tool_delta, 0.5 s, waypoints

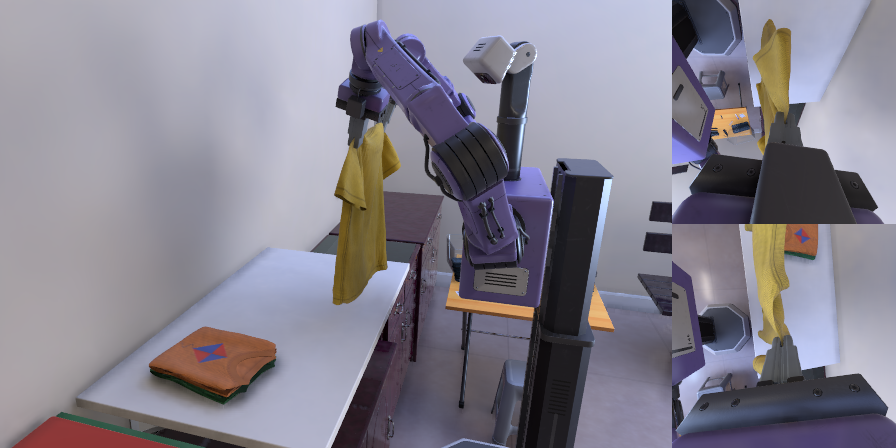R 117 150 1310, -34 90 -28, -93 -29 22, 3. L 43 150 1070, -12 89 43, -90 -28 34, 3. Base. Camera 610, 0 30 95, 100 0 0

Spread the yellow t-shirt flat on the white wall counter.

R496462503497513477497 L503459503497488522501
